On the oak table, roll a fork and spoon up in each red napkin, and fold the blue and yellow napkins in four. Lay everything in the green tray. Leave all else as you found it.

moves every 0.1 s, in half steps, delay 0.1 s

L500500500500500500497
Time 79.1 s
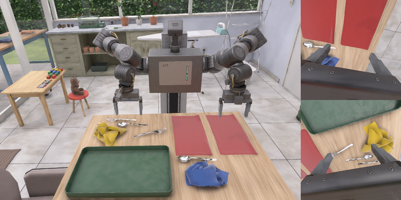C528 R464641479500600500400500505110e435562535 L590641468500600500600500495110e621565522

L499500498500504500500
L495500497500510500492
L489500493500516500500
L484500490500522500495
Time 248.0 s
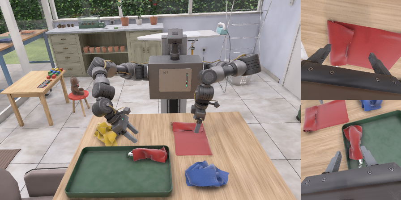C528 R474659455564577499498500400056e423597527 L553674496491599510491510401107e615591512

L508522491486492486500e467482504
L506524492491494489500
R500500500 L503518495495496494500
hold
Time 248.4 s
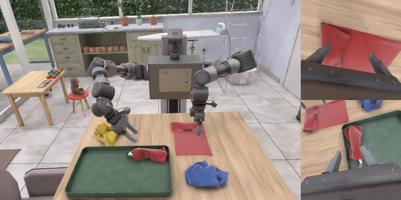C528 R474659455564577499498500400056e423597527 L554678494500600502497502400110e611589512

hold
hold
L501504502
L501510502
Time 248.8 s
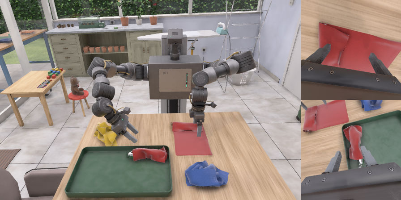C528 R474659455564577499498500400056e423597527 L554679494501600501498501400110e610590512

L500518503
L500520503
L500524503
L498524501
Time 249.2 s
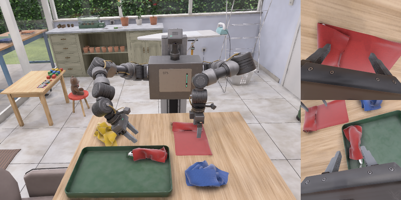C528 R474659455564577499498500400056e423597527 L554682495501600501498501400110e610592511

L500524503
L501520502
L501514502
L500510500
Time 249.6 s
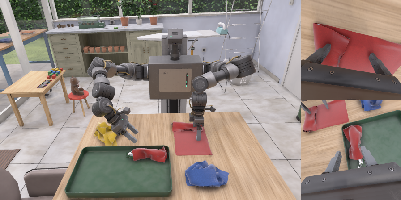C528 R474659455564577499498500400056e423597527 L554686495501600501498501400110e609595509

L498506501
hold
hold
hold
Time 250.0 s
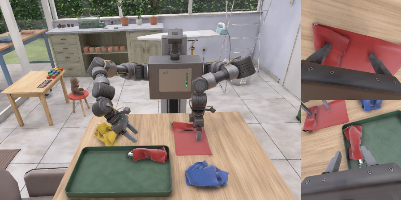C528 R474659455564577499498500400056e423597527 L554687495501600501498501400110e609595509

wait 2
L510504500
L521504501
L536504499
L543504498500502500500
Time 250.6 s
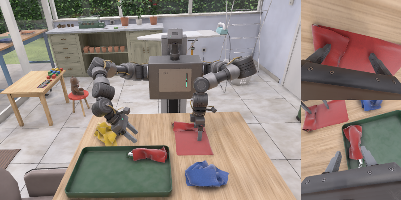C528 R474659455564577499498500400056e423597527 L557687495500600501498501400110e613595509

L550504498
L554504499e547498510
L556504498e546498511
L556504498e544498513
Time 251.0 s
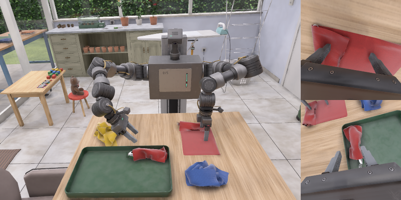C528 R474659455564577499498500400056e423597527 L566687495500600501497501400110e619595511

L557504497502502499500e546502514
L557504497e546502514
L557504497
L557504500
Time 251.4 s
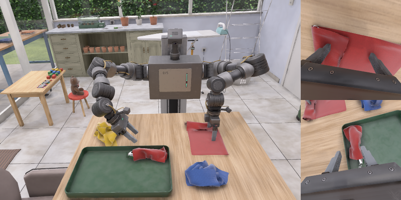C528 R474659455564577499498500400056e423597527 L576687494500600501496501400110e628595514

L557504500
L556504498502502499500
L556504498
L556504498
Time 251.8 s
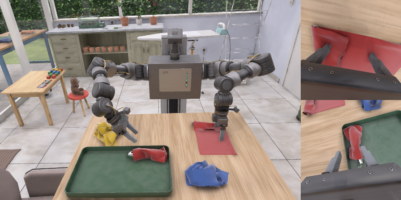C528 R474659455564577499498500400056e423596527 L586687494500600501495501400110e637596517

L556504498
L556504498
L557504500500502500500e539502525
L557504500
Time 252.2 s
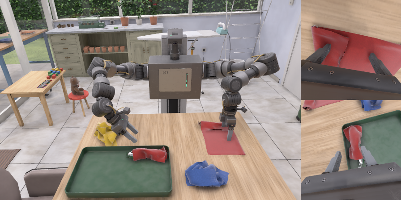C528 R474659455564577499498500400056e423596527 L597687494500600501495501400110e646597521

L558504498
L556504498
L556504498
L556504498500502497500
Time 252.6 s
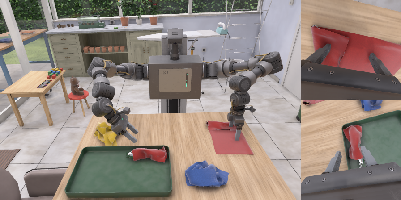C528 R474659455564577499498500400056e423596527 L607687494500600501494501400110e653598527

L557504497
L556504498
L550504498
L543504498e521502519
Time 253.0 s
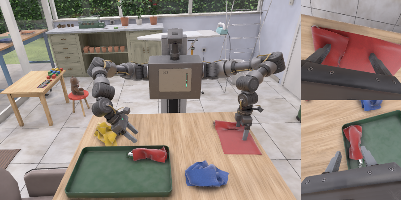C528 R474659455564577499498500400056e423596527 L617687494500600501493501400110e660599531

L534504500e516500516
L526504500
hold
L507504499
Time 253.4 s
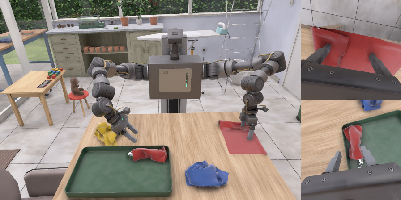C528 R474659455564577499498500400056e423596527 L623687494501600501493501400110e663600535

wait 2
L506504501
L510504500
L516504500
L520504499
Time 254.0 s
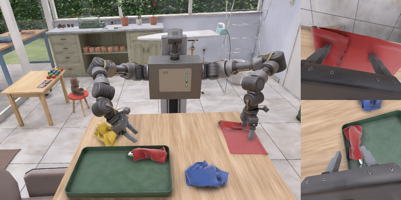C528 R474659455564577499498500400056e423596527 L624687493501600501493501400110e664600535

L523504499
L522504498
L517504499
L513504500
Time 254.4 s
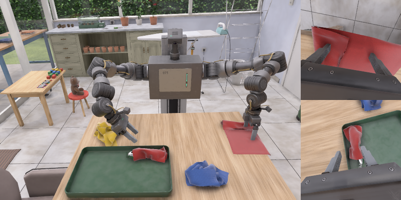C528 R474659455564577499498500400056e423596527 L627687493501600501493501400110e665600537

hold
hold
hold
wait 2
L503488500502506506500
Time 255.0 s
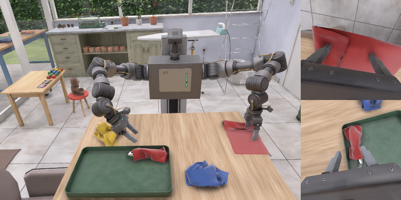C528 R474659455564577499498500400056e423596527 L629687493501600501493501400110e666601537

L503474500503514510500
L503462500503520516500
L503462503501522520496
L503468503502526524500
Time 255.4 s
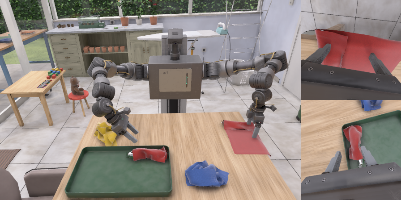C528 R474659455564577499498500400056e423596527 L629682493493600503483501401110e668600540

L504476502500528526496
L504482502500528526496
L504484505499528527500e518506522
L505486506497528528496
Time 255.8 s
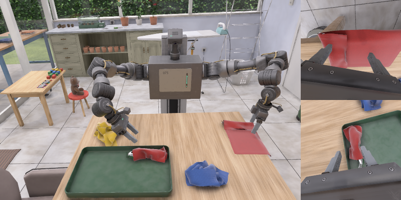C528 R474659455564577499498500400056e423596527 L630677494477597506466497406102e672602545

L506486508497528528500
L506488508495528528496
L506488508493528526500
L506488508492526528496
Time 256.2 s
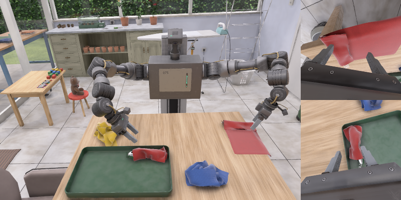C528 R474659455564577499498500400056e423596527 L631675495460591509449486415094e676604549

L508488509490524529500
L508490509490524529496
L508492509487524529500
L508492509487524529496
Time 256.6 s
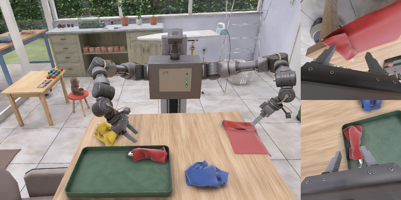C528 R474659455564577499498500400056e423596527 L633672497445583511440470426086e679607553

L508492509485522528500
L508492509483522527496
L509494511483520527500
L509496511482520528496
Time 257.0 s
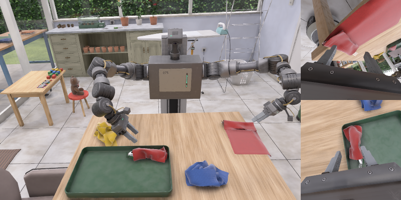C528 R474659455564577499498500400056e423596527 L634671499432572512437450440078e681610555

L508496509480518529500
L506496508479518528496
L508498509478516526500
L508498509476516528496
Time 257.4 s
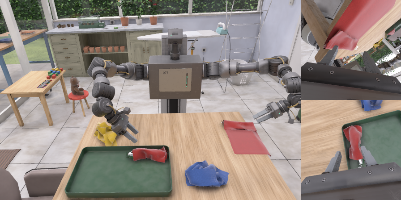C528 R474659455564577499498500400056e423596527 L636670501421560512442431456070e683613557

L508500509475514526500
L506500508475514526496
L506500508474512524500e508528506
L506500508472510526496
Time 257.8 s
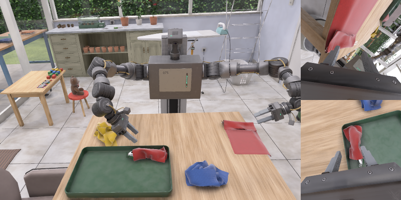C528 R474659455564577499498500400056e423596527 L637670502412547511452416475062e684616559

L506500508472510526500
L508500509471510524496
L506500508469508523500
L506502508469506523496
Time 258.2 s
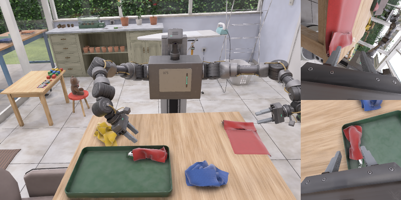C528 R474659455564577499498500400056e423596527 L639670504406534509466406496054e686621561

L508502509468504524500
L508502509467504522496
L508502509467504520500
L506500508467502520496
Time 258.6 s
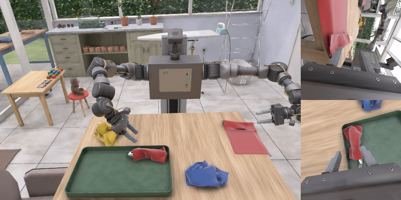C528 R474659455564577499498500400056e423596527 L640671506402521506481404519046e688626565

L506502508467500520500
L506502508466500518496
L508502506467500517500
L505500503478500511496
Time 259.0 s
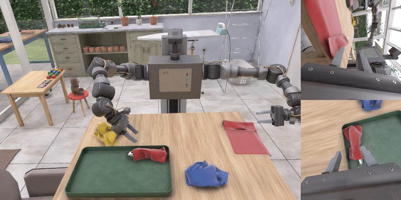C528 R474659455564577499498500400056e423596527 L641671507401510504492409541038e690632571

L503500503
hold
hold
hold
L501502502491498505500
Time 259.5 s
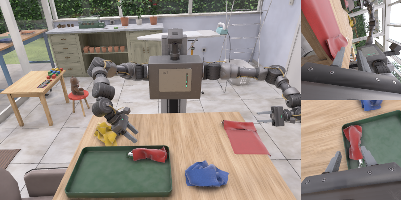C528 R474659455564577499498500400056e423596527 L642671508400507503495412547034e690634573

L504502505479498509500e502522512
L506502508473498512500
L505500506469498513500
L505502506467496514500
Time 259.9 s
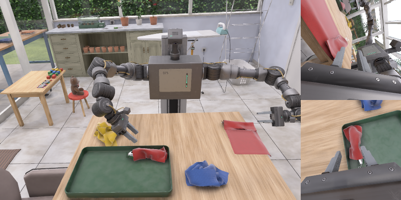C528 R474659455564577499498500400056e423597527 L643671508400502502499418557034e690637575

L505502506465496514500
L507502505463494512500
L505502506463494512500
L505504506462494511500
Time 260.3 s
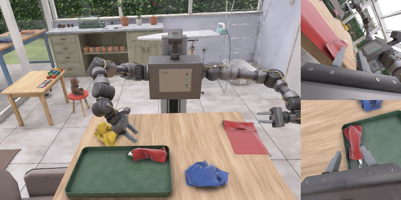C528 R474659455564577499498500400056e423597527 L644672509400494499503433574034e690642575

L502504506462494511500
L504502505462494508500
L504504505462492508500
L504504505462492508500
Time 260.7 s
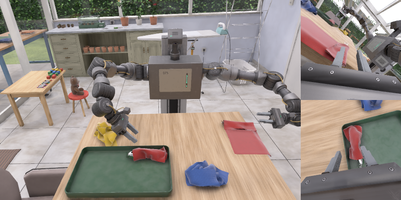C528 R474659455564577499498500400056e423597527 L645673511401487497503454589034e690645574

L502506506462492508500
L501506504461492506500
L503506503463492505500
L504508505463492505500
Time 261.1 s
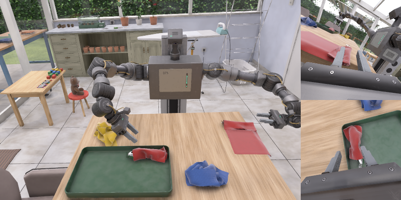C528 R474659455564577499498500400056e423597527 L645674511402482496499480598034e689648575

L504508505463490505500
L504508505461490503500e500514513
L504508505463490502500e503514516
L502510506463492502500e501516517
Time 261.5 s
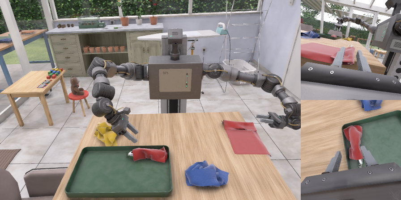C528 R474659455564577499498500400056e423596527 L646675512403478495493506600034e689651576

L501510504462490501500e499516514
L503510503462490501500e499514514
L503510503463490499500e500512516
L503512503463490499500e500516518
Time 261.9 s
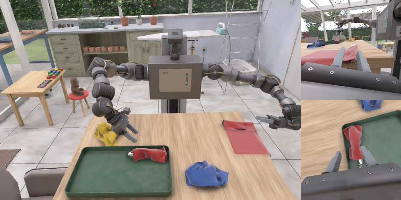C528 R474659455564577499498500400056e423596527 L647677513403476494487531594034e689653579

L503512503462490498500e500516518
L503510503462492498500e500514518
L501510502462492498500e500514516
L500510503463492497500e499512514
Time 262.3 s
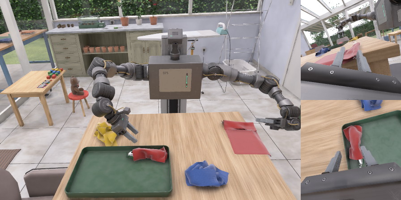C528 R474659455564577499498500400056e423597527 L647680514403476495482555582034e689656582

L500512503463490497500e499512511
L501510502462492495500e498510507
L501510502462492495500e498510507
L500510500462492495500e498508504
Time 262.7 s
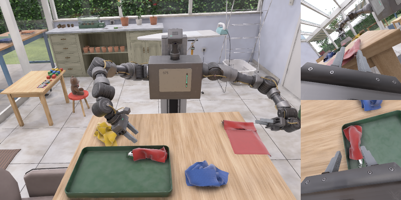C528 R474659455564577499498500400056e423596527 L647682514403478495480574564034e689658585

L498510501462492495500e498508501
L498512501461494493500e496510498
L500512503462494492500e497508497
L500512500462494492500e498508494
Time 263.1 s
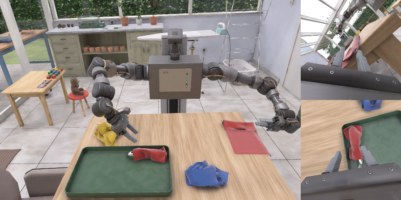C528 R474659455564577499498500400056e423596527 L648684514402481496481589541034e688660585

L500510500462494492500e498508491
L500510500462496492500e497508490
L498510501467496491500e497506490
L498512501472498492500
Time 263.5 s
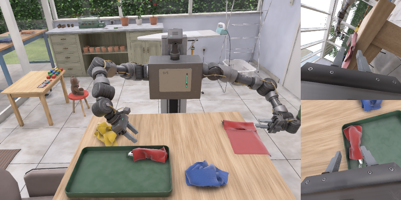C528 R474659455564577499498500400056e423597527 L648686514401486497486598513034e688662583

L498512501479498494500
L500512500485500497500
hold
L500504500497500500500
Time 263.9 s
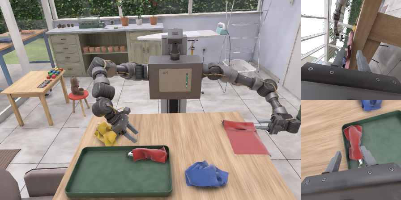C528 R474659455564577499498500400056e423596527 L647688515401490497490599500034e687662582

hold
hold
L497498500
L492496499
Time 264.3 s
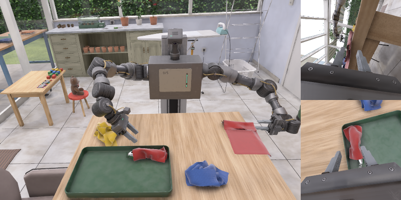C528 R474659455564577499498500400056e423596527 L647689515401490497490599499034e687663582

L486494499500502497500e499496493
L479492499500504497500e500496484
L472492497500506497500e499490480
L465492498e501484479
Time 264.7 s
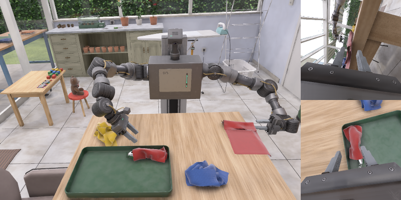C528 R474659455564577499498500400056e423597527 L644688514400491499491600499034e687662580

L463494499500502497500e501480476
L464496501e501478473
L472496500e501478476
L477498501e501480479
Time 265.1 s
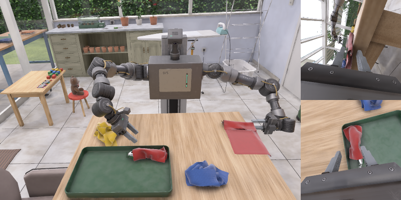C528 R474659455564577499498500400056e423596527 L637687514400492500492600500034e687657574

L484500500499500498500
L491500502
hold
hold
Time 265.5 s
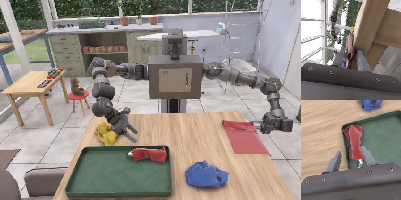C528 R474659455564577499498500400056e423596527 L635686514400493500493600499034e687654572

hold
L499500498500500500494
hold
L500500500500500500494
L500500500500500500494
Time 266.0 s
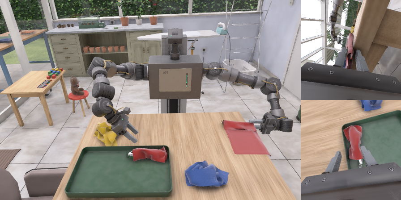C528 R474659455564577499498500400056e423596527 L635687514400493500493600499028e687654572

hold
L500500500500500500494
hold
L500500500502500499494
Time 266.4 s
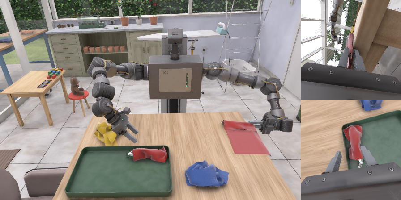C528 R474659455564577499498500400056e423596527 L635687514400493500493600499015e687654572

hold
L500498500500500500497
L498500501
hold
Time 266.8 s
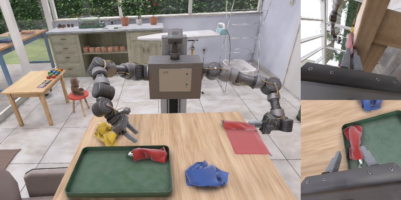C528 R474659455564577499498500400056e423596527 L635687514400493500493600500006e687654572

hold
L500498500500500500497
L500498500500500500504
hold
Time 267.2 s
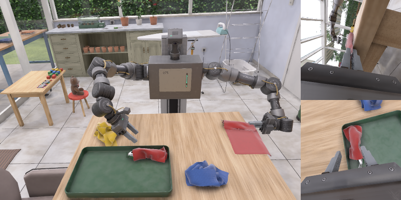C528 R474659455564577499498500400056e423596527 L635687514400494500494600500006e687654572

hold
hold
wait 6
L497498500508502501500
L497498500517502502500
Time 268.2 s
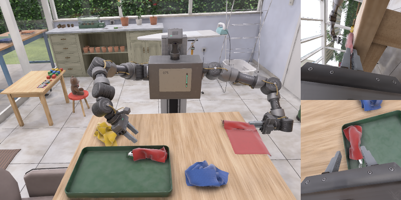C528 R474659455564577499498500400056e423596527 L635687514400494500494600500006e687654572

L497496497527502501500
L499496496534502500500
L499494493541502500500
L498496494541502500500
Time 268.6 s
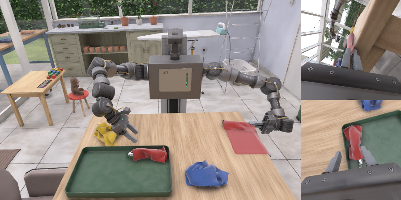C528 R474659455564577499498500400056e423596527 L635686513400493501493599516006e688654573

L498496494541502500500
L499496496541504500500
L501496494541504500500
L501496494541502500500
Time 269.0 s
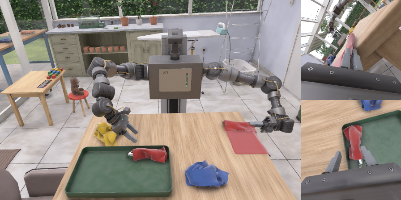C528 R474659455564577499498500400056e423596527 L635685512400493501494588546006e688653573

L499496493541502500500
L498496494540502501500
L498498494540502501500
L498498494541502500500
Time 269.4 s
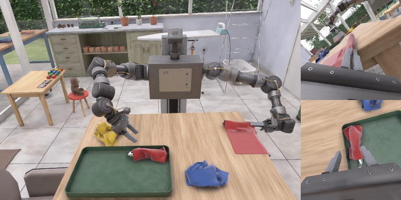C528 R474659455564577499498500400056e423596527 L635685511400493501495575567006e688652574

L501496494541504500500
L501498494540504498500
L499498493540502498500
L499498493540502498500
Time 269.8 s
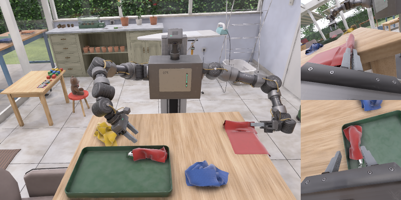C528 R474659455564577499498500400056e423596527 L635684510400493501497553585006e688652574

L499498493541502500500
L501500494541502500500
L499500493541502500500
L499500493540504498500
